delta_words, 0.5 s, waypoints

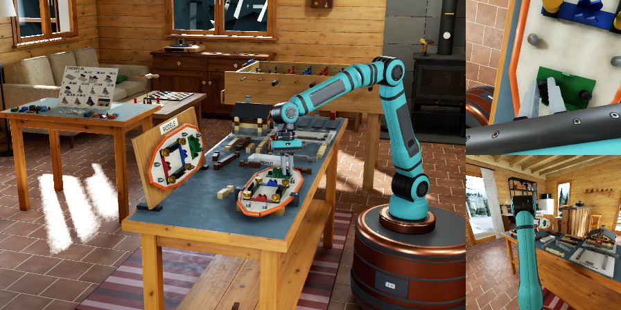R 210 679 2067, 5 96 -28, -99 0 -17, 15. Base. Camera 735, 0 28 96, 100 0 0

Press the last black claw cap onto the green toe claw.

R down 13 away 1 tipaway 0 close 15 B500500500
